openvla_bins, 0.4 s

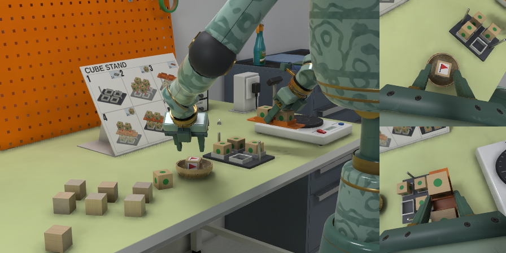R 255 -28 1729, -47 64 61, 67 -19 72, 49. L 2 53 1533, 12 62 78, 98 3 -17, 50. Base. Camera 523, -2 -97 -25

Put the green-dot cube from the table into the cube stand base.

128 128 128 128 128 128 96 105 136 94 128 76 114 148 128 128 128
